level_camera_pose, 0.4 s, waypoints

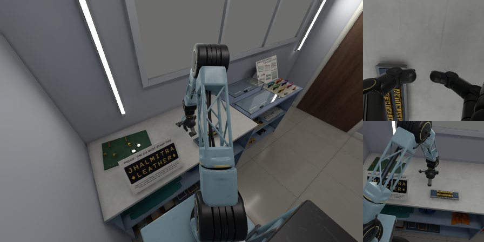R 55 860 770, 1 100 0, -56 0 83, 24, tips 0 -25 157, 30 124 158, 0 22 159, -30 123 158. Base. Camera 1731, 0 69 72, 100 0 0
R514715443501600500444500583024t500500500i500500500m500500500r500500500 B500500500

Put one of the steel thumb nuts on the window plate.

R473715436501600500444500583023i500501499m500501502r500502498
